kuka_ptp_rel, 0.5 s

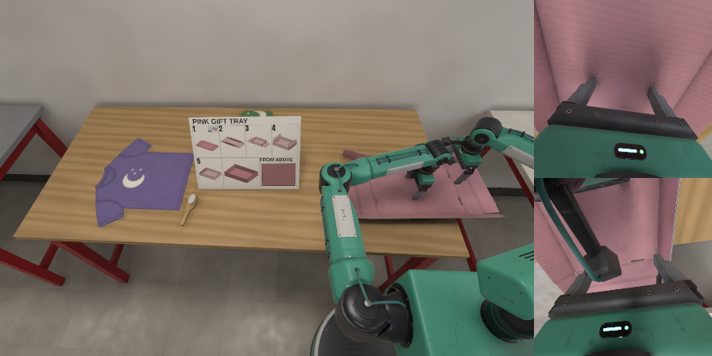R joints 93 41 -86 95 91 -95 -38, 624 -209 894, 4 0 -100, 100 5 4, 110. L joints 85 6 -87 80 85 -92 -13, 590 -79 815, 0 0 -100, -100 -4 0, 96. Torso joints 488. Base. Camera -63 437 1777, 58 6 -81, 5 -100 -4

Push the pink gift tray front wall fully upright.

R: PTP_REL {A1 -0.02, A2 2.33, A3 0.64, A4 5.13, A5 -0.33, A6 0.23, A7 2.76}
